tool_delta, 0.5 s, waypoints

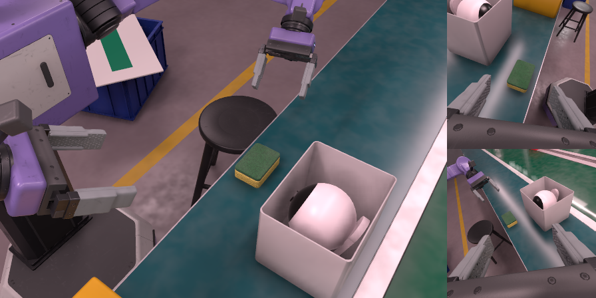R -147 397 346, 73 49 47, 51 7 -86, 94. L 118 558 712, -28 61 -74, -93 3 38, 94. Camera 713, 0 73 69, 100 0 0

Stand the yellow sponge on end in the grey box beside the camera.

R500500500500500500500 L458491581477499514500
